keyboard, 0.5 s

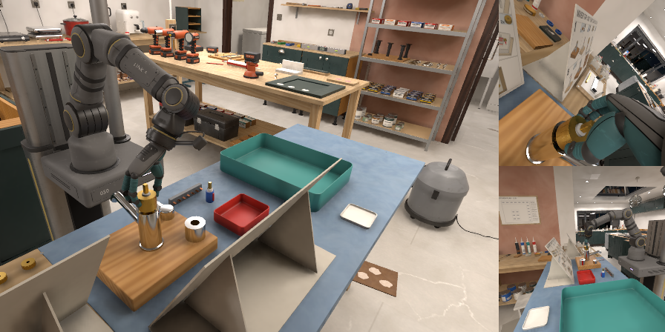R -197 390 561, -1 100 0, -70 0 -72, 32, tips 11 17 104, 21 62 105, 5 61 105. Base. Camera 560, 3 47 88, 100 -6 0

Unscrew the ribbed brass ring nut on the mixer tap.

> a1 f1 i1 q52 x15 thumb 1 -1 0 middle 1 2 0
